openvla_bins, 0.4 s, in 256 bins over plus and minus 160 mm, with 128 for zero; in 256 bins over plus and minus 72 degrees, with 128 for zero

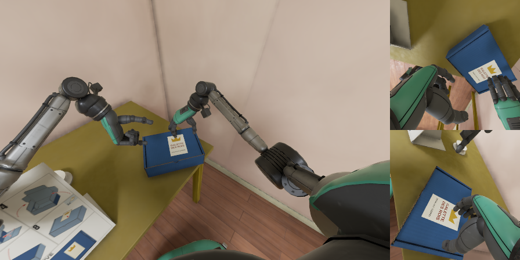R -45 14 635, 8 69 72, -99 14 -2, 69, tips 15 6 125, 21 90 125, 4 89 125, -12 88 122, -27 89 109. L -168 10 491, 89 16 43, 35 -83 -43, 48, tips 15 -4 124, 15 -90 125, 6 -44 74, -10 -41 66, -22 -39 60. Base. Head -18 42. Camera 591, 2 -71 -71

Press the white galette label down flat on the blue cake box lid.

166 104 111 128 128 128 192 128 128 128 128 128 128 128 128 128 128 128 128 128 129 128 112 124 117 128 128 128 132 128 128 128 128 128 128 128 128 128 128 128 128 128 128 128 128 128 128 128 128
